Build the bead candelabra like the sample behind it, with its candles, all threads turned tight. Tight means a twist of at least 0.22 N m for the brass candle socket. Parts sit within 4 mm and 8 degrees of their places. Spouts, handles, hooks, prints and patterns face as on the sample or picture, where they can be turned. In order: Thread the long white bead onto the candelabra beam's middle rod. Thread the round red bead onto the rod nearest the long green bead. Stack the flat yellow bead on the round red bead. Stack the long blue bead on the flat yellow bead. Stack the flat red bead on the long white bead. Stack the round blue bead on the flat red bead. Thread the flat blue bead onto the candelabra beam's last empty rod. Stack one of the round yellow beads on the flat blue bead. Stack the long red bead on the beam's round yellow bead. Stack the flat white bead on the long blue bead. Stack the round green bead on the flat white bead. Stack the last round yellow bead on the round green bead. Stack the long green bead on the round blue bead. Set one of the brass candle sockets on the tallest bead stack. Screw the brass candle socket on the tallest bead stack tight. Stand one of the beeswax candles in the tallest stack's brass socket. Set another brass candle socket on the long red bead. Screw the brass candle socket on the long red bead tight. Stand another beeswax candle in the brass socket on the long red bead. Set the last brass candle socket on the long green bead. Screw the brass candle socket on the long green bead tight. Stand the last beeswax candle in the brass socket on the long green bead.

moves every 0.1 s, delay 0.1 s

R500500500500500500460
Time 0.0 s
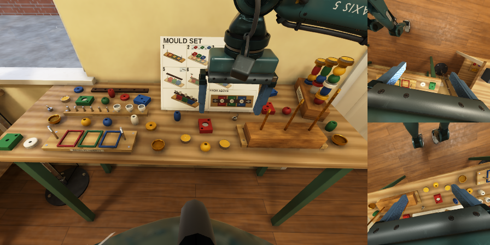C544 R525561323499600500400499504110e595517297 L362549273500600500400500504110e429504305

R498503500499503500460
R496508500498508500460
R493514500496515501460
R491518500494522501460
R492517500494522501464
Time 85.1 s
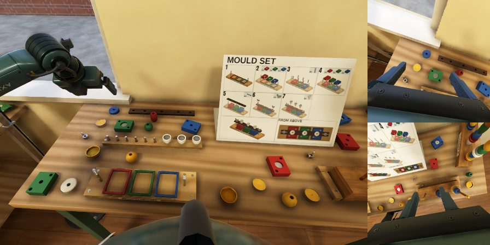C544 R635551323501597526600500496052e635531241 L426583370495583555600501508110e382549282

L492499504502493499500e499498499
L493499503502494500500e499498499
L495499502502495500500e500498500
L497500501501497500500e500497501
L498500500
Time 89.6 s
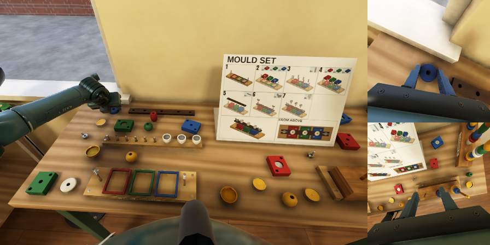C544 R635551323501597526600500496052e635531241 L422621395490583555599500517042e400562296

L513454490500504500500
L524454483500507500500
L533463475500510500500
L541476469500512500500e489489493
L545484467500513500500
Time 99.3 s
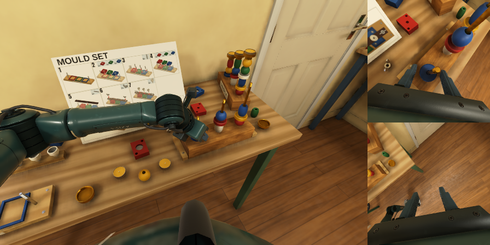C544 R635551323501597526600500496052e635531241 L511608347534583544579500439059e419563306

L488480490500499500500
L479472484
L468471480499498501492
L458475480498497502500
L451484480497496502500
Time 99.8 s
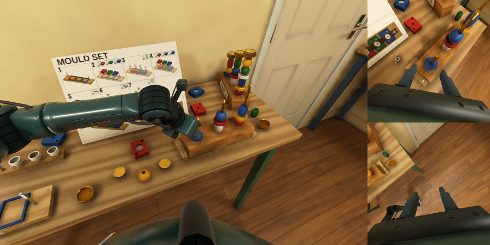C544 R635551323501597526600500496052e635531241 L503597340533583544580500440054e411558304

L447492482497495502500e456487474
L445499484497495502500e456489468
L445504486497495502500e459490464
L444507487497494502500e460491459
L444508487497494502500e462489455
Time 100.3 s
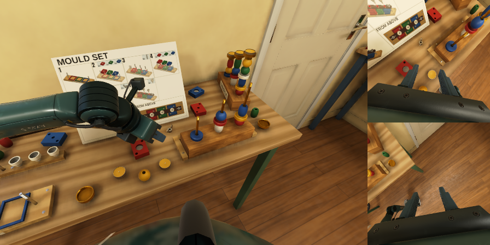C544 R635551323501597526600500496052e635531241 L476593331527586543585500447051e389552289

L444507487497494502500
L445506487498494502500
L445505487499493501500
L445505486499493501500
L445504486499493501500
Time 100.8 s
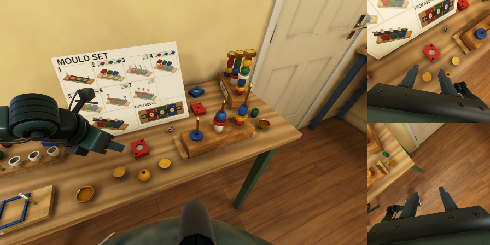C544 R635551323501597526600500496052e635531241 L448596324520588542590500457051e372545263

L445504487499493501500
L445504487499493500500
L445504486500493500500
L445503486500492500500
L445503486500492501500e505482457
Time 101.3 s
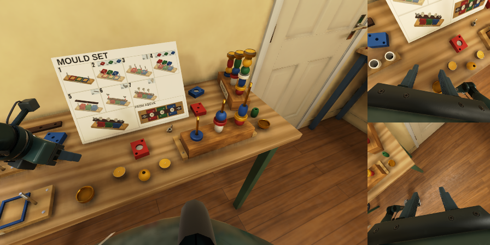C544 R635551323501597526600500496052e635531241 L419599317515589543595500468051e367534234

L445503486500492501500e507487461
L444502486500492500500
L444502486499492500500
L445501486499492500500
L446501485499492501500
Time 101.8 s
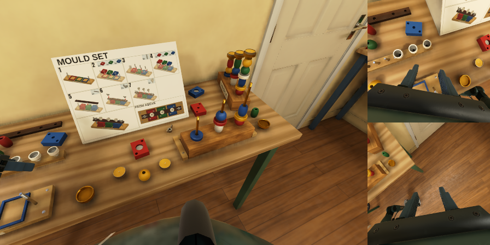C544 R635551323501597526600500496052e635531241 L390600309508589544598500483051e371526215

L445501484500492501500e507497483
L445502485500492500500e505501486
L445505486500491500500e503503491
L450512487499492500500e500503498
L459522488499494500500e497508504
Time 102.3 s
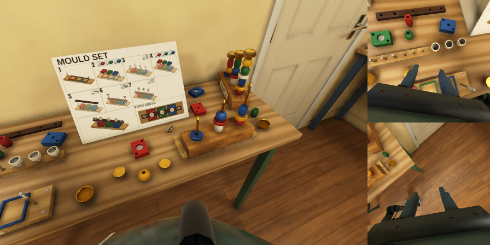C544 R635551323501597526600500496052e635531241 L362601301502589545600500497051e374524207

L472524492499496500500
L486521496500497501500
L496513499
hold
L500501500
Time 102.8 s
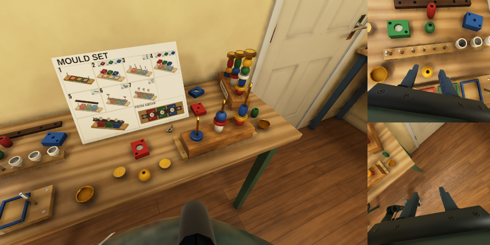C544 R635551323501597526600500496052e635531241 L350611297498590544600500504051e372527210

hold
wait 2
L500502500
L500505500
L500509499
L501513499
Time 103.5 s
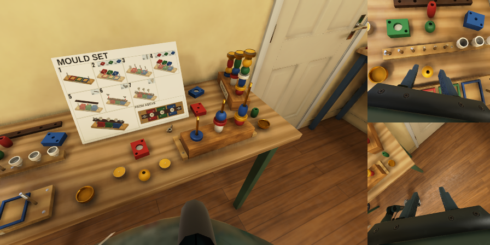C544 R635551323501597526600500496052e635531241 L350612297498590544600500504051e372527210

L501516499
L500517500
L500514500
L500511500
L500508499
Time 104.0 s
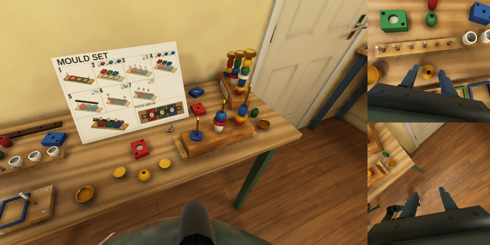C544 R635551323501597526600500496052e635531241 L350620297498590544600500504051e371529213

L500505500
hold
hold
L500500500500500500478
hold
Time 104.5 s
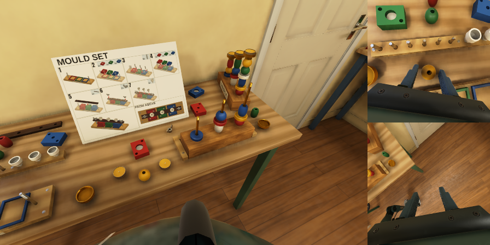C544 R635551323501597526600500496052e635531241 L350622297498590544600500504051e370529214

hold
hold
hold
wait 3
L500491500
L502479500500501500500
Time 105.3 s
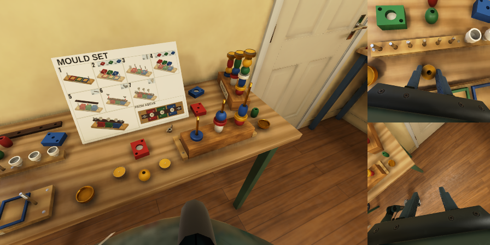C544 R635551323501597526600500496052e635531241 L350622297498590544600500504034e370529214

L510465502500502500500e506493485
L521456505500503500500e507493484
L533457509500505500500
L543466512500507500500
L551478514500509499500
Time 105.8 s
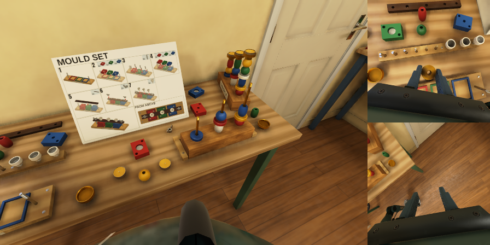C544 R635551323501597526600500496052e635531241 L358605299500590544600501500034e373525208

L556486516500510499500
L558491516500510499500e495502513
L558493516500509500500e493506518
L557493516500509500500e491511521
L557493516500509500500
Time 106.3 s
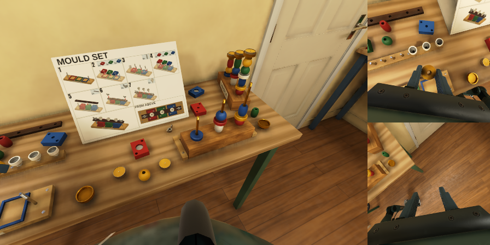C544 R635551323501597526600500496052e635531241 L386597307507590543599500484034e372524212

L557493515500509499500
L558493515500508499500
L558492515500508500500
L557491515500508500500
L557491514500508499500
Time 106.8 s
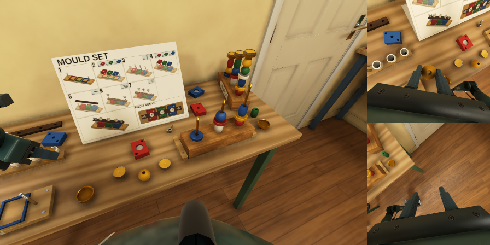C544 R635551323501597526600500496052e635531241 L415593315513590542595500469034e367532230

L557491514500508499500
L557491514500507500500
L557490515500507500500
L557490514500507499500e526517564
L557490513500507499500e531513561
